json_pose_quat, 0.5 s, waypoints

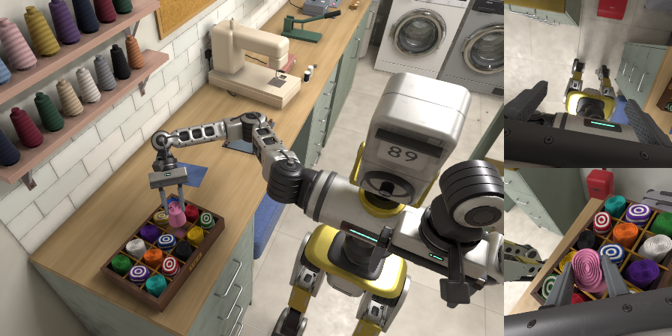R 152 -528 150, 53 52 -67, 70 -72 -1, 37. L 267 83 482, 0 0 -100, 0 -100 0, 110. Base. Camera 619 -16 993, -62 -33 -71, -48 88 1
{"right": {"position": [0.152, -0.528, 0.150], "rotation": [0.156, -0.849, -0.342, -0.372], "gripper": 0.037}, "left": {"position": [0.267, 0.083, 0.482], "rotation": [0.000, 1.000, 0.000, 0.000], "gripper": 0.110}, "base": [0.000, 0.000, 0.000]}

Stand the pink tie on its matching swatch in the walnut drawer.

{"right": {"position": [0.152, -0.525, 0.143], "rotation": [0.156, -0.846, -0.348, -0.374]}}
